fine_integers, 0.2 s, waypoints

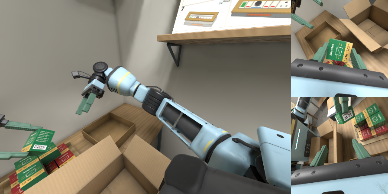R 580 -147 253, -42 72 -56, 86 13 -49, 71. L 573 5 224, -28 -76 -59, -71 58 -40, 62. Base. Camera 183 -69 467, 59 -68 -44, -75 -66 0
58021,-14678,25261,-16084,-14612,-2386,7118,57262,537,22420,8051,-22347,9167,6176,0,0,0

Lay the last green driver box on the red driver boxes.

58062,-17301,25361,-16079,-14613,-2364,7118,57512,269,21294,10139,-22286,8531,5201,-16,16,0
